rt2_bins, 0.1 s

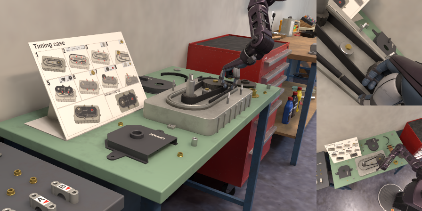R 440 -233 98, -2 -3 -100, 72 -70 1, 16, tips 12 26 105, 20 53 105, 6 56 105, -8 34 53, -18 34 47. Base. Camera 1012 963 455, -23 -91 -33, -97 22 7

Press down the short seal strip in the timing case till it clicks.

0 128 128 129 129 126 128 208 128 128 128 128 128 128 128 128 128 128 128 128 128 128 128 128 128 128
